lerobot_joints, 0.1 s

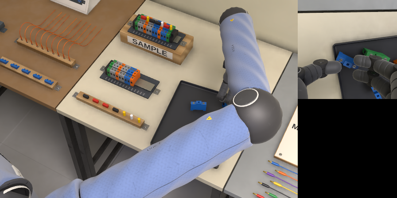R joints 112 24 -122 82 -71 23 -46, 896 -181 882, -1 -1 -100, -98 -21 1, 21, tips 0 -22 159, 15 21 160, -15 22 160. Torso joints 573. Base. Camera 27 -706 2181, 40 44 -80, 72 -69 -2
{"j1.pos": 112.0, "j2.pos": 24.3, "j3.pos": -122.2, "j4.pos": 82.0, "j5.pos": -70.7, "j6.pos": 22.7, "j7.pos": -46.3, "grip.pos": 14, "thumb_x.pos": 0.0, "thumb_y.pos": -22.4, "thumb_z.pos": 158.7, "index_x.pos": 15.2, "index_y.pos": 20.6, "index_z.pos": 159.9, "middle_x.pos": -15.2, "middle_y.pos": 21.5, "middle_z.pos": 160.2, "t1.pos": 572.7, "forward.pos": 0.0, "left.pos": 0.0, "turn_left.pos": 0.0}

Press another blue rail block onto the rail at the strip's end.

{"j1.pos": 111.3, "j2.pos": 24.4, "j3.pos": -122.2, "j4.pos": 82.0, "j5.pos": -70.2, "j6.pos": 22.1, "j7.pos": -46.2, "grip.pos": 14, "thumb_x.pos": 0.0, "thumb_y.pos": -21.8, "thumb_z.pos": 159.1, "index_x.pos": 15.2, "index_y.pos": 20.0, "index_z.pos": 159.9, "middle_x.pos": -15.2, "middle_y.pos": 21.2, "middle_z.pos": 160.0, "t1.pos": 572.7, "forward.pos": 0.0, "left.pos": 0.0, "turn_left.pos": 0.0}
